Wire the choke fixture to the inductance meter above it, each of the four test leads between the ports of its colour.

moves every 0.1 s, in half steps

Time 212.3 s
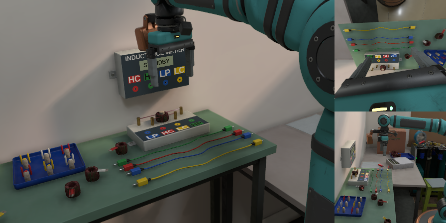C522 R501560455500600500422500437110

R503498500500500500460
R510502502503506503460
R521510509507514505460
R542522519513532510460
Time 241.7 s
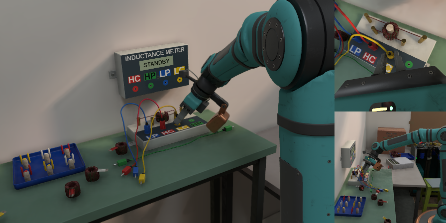C522 R503609501445580526541499591023

hold
R503500500
R506498500
R516490494500500503500
R532478486498498501500
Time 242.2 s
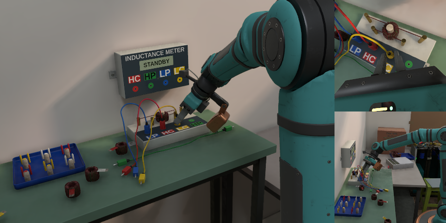C522 R504609501445579526541499591022

R556464476497496497500
R576456472494490487500
R584456476490476469500
R587458482486462452500
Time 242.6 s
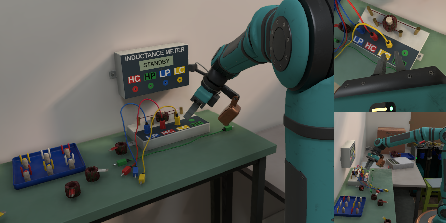C522 R514603497448583521537499593022

R588464486483450433500
R589468491484444422500
R587474495490440414500
R585484502496440412500
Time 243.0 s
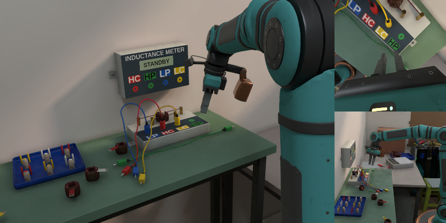C522 R527598495480598503508498600022

R577498508505440410500
R571512516512440409500
R565530524519442408500
R557544530526442410500
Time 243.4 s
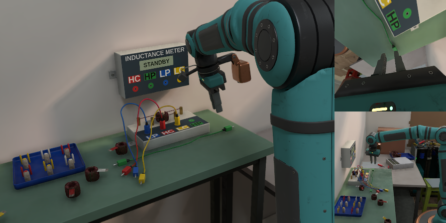C522 R539600497527596508475499597022

R552554534533446415500
R544554534535448426500
R530544527530458443500
R518532519525468461500
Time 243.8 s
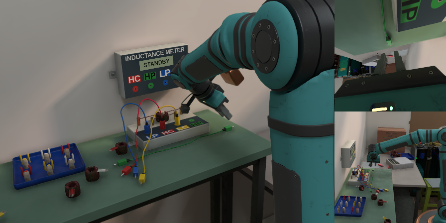C522 R546608502558574534449500586022

R511518509515482477500
hold
hold
hold
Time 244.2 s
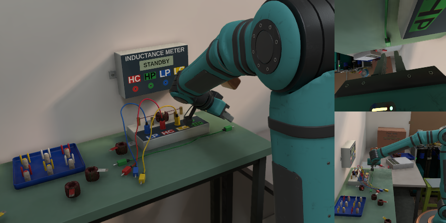C522 R547610503562565543443500582022

hold
hold
R503500500
hold
R504500502
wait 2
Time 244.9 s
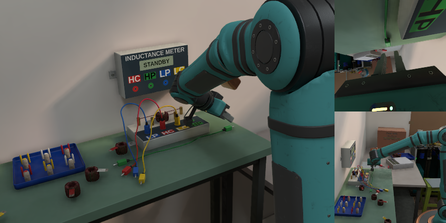C522 R548610503562565544443500582022

hold
R503500500
R503510500
R504522499
R504534499
R503540500
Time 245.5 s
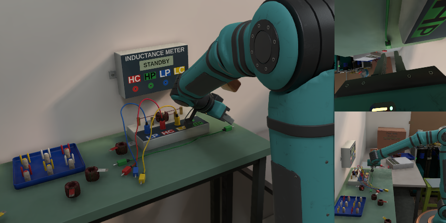C522 R548613503562565544443500582022

R503538500
R502532499
R502520499
R502510499
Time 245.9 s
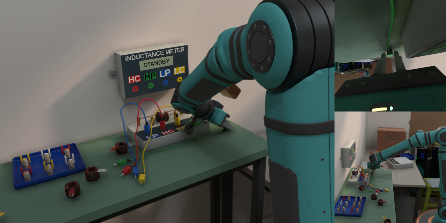C522 R548619503562565544443500582022

hold
hold
R503500500500500500478
hold
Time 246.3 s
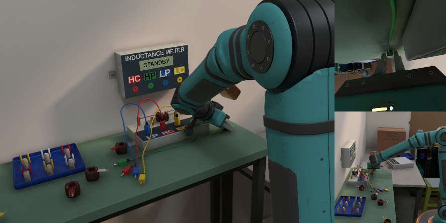C522 R548619503562565544443500582014

hold
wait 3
R503484497497500505500
R505466496493500511500
R505442493482500525500
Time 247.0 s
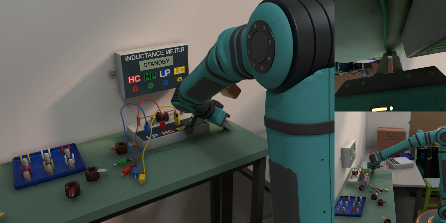C522 R548617503561567543443500582013

R502430490469500541500
R498428488457500560500
R493432488448502572500
R488438489446508582500
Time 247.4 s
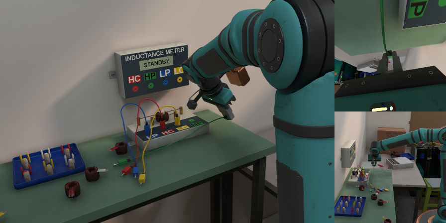C522 R548607501540588527443501582013

R484444490446516588500
R481460495454534588500
R477474498462554582500
R477490501471570577500
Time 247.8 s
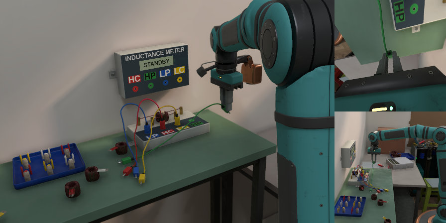C522 R545600500497600500457499590013

R477498501478580573500
R471504503487586571500
R464506507494588568500
R442510515501580560500
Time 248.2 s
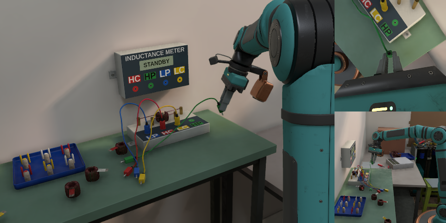C522 R540600501458591502501499600013

R419514521504572551500
R403518527507556539500
R398518528508544528500
R411516525504528517500
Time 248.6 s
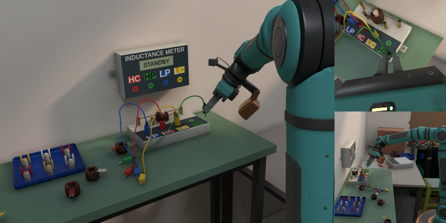C522 R526602505442578522534499594013

R430514520502518509500
R455508512501508504500
R475504505
hold
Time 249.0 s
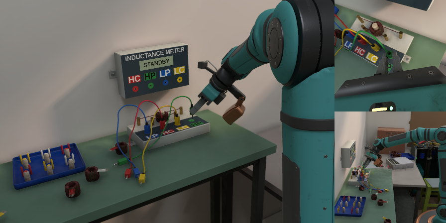C522 R517604508440576527541500591013

hold
hold
hold
hold
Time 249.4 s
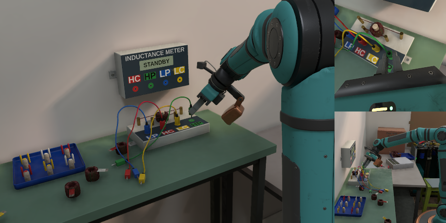C522 R516604508440575527541500591013

hold
hold
R502498499
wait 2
R502504499
R502512499499500498500
R502516499
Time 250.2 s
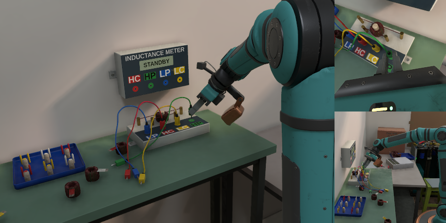C522 R516605507440576527541500591013

R502520499
R502524499
R502530499499500498500
R500536500499500496500
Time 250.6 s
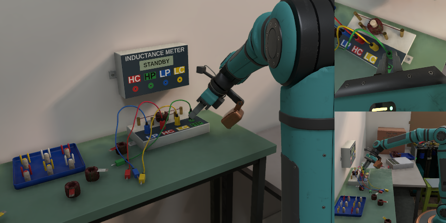C522 R516608507441576526541500591013

R500538500498500494500
R500532500
hold
hold
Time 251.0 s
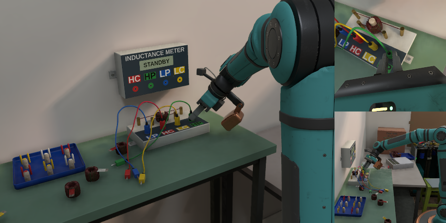C522 R516610507441576527541499591013

hold
R500524500496500495500
R502514499497500497500
R502506499
R502498499499500498500
R502496499
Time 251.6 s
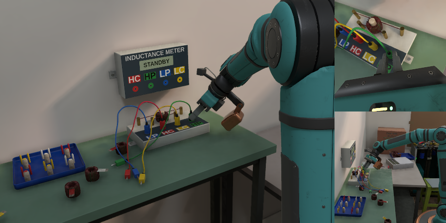C522 R516610507441576527541500591013

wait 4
R502494499
hold
hold
R502498499
hold
hold
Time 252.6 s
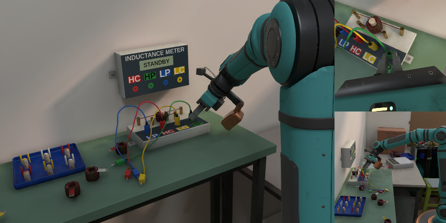C522 R516609508441576527541500591013

hold
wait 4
R502498499500500500510
R502498499500500500509
hold
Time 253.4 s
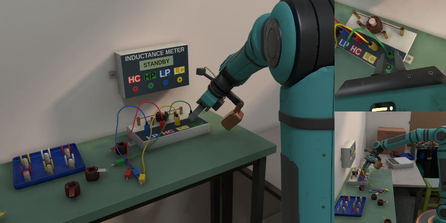C522 R516609507441576527541500591022

hold
R504498499
R518488493
R532476486
R555462475500498500500
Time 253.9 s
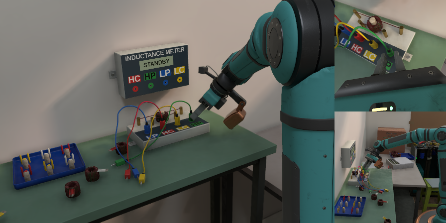C522 R519607506441576527541500591022

R574454467500494500500
R591446460497486497500
R602442453496476493506
R601440446497462487500
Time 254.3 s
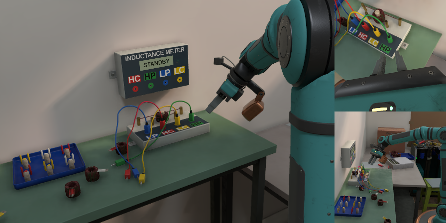C522 R532599500441578521533500594028

R588442437495448481500
R555452425495430473500
R517462415499416464500
R485472408502406459500
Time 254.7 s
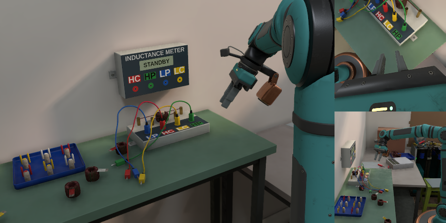C522 R540592488449586499497499600028

R467476405508400457500
R457478403511398457500
R453480404518398459500
R453480404523400462500
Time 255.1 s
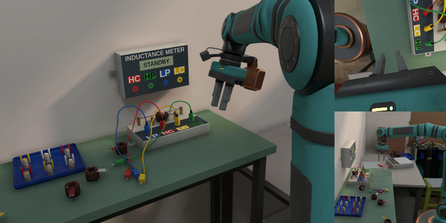C522 R533589473476596485444499583028

R453480404530400467500
R451482405534400472500
R450486409538400476500
R445492413540400482500
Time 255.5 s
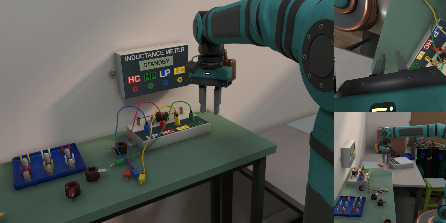C522 R525586458498600497409500541028

R439500418542400488500
R433508423543400495500
R427516428544400500500
R422522435543400508500
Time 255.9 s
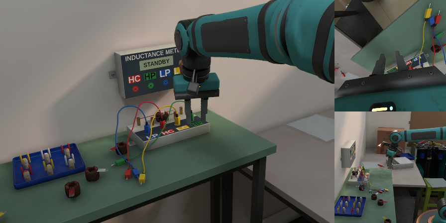C522 R514588446498598520401500486028

R416528440543400514500
R413532443541400521500
R411534444538402526500
R414534444534404531500
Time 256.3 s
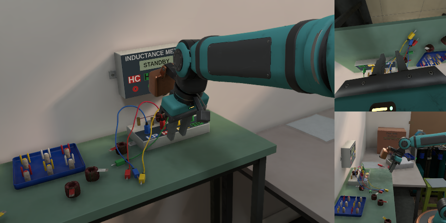C522 R500593437474591532423500436028

R417534447528406534500
R418532449524408538500
R420532452518410540500
R427530457512406539500
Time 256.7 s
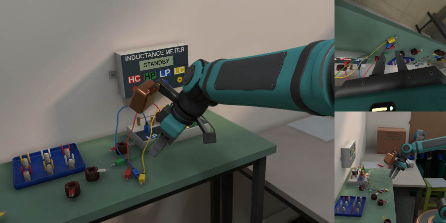C522 R486599429443579522464500407028

R436528465507402536500
R449526477500396528500
R467524491497392518500
R480522501496390511500
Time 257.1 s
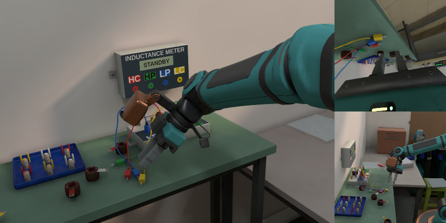C522 R478603425431571486520501402028

R490520506495390507500
R494520508495390504500
R495520510496390501500
R496522511496392501500
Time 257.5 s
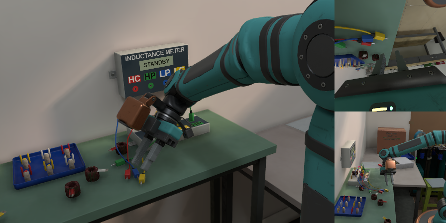C522 R476607425450571449572501431028

R498520510496398498500
R498516510496414498500
R498510507496436498500
R500506506497460500500
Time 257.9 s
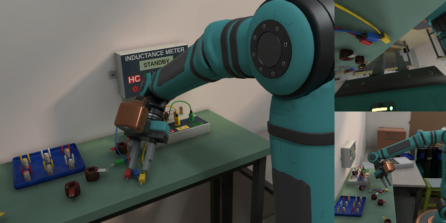C522 R476610427478570432595500470028

hold
hold
hold
hold
hold
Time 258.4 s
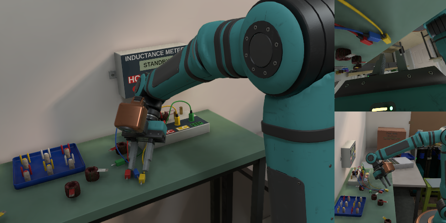C522 R476610427482570430597500475028

hold
R503500500
hold
hold
R503500500
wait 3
R503510500500498500500
R506522500
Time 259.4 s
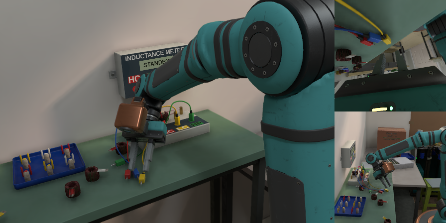C522 R476611427482570430597500475028

R506534500
R506540500
R504538499
R503530500
